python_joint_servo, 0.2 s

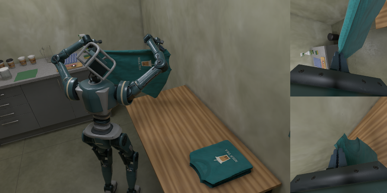R joints 131 47 -104 83 -108 90 -58, 584 -374 1348, 61 -40 -68, -77 -9 -63, 4. L joints 129 45 -88 99 -93 95 -30, 508 219 1350, 63 8 -77, -76 -11 -64, 3. Torso joints 462. Base. Camera -1170 -788 2095, 78 28 -56, 27 -96 -10
right.servo_j([2.289, 0.826, -1.819, 1.450, -1.880, 1.565, -1.008])
right.gripper.move(0.004)
left.servo_j([2.245, 0.785, -1.540, 1.728, -1.622, 1.656, -0.524])
left.gripper.move(0.003)
torso.move(0.462)
base.move(0.000, 0.000, 0.000)

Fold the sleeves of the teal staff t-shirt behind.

right.servo_j([2.299, 0.787, -1.809, 1.480, -1.905, 1.593, -0.893])
right.gripper.move(0.003)
left.servo_j([2.232, 0.833, -1.533, 1.688, -1.670, 1.599, -0.643])
left.gripper.move(0.001)
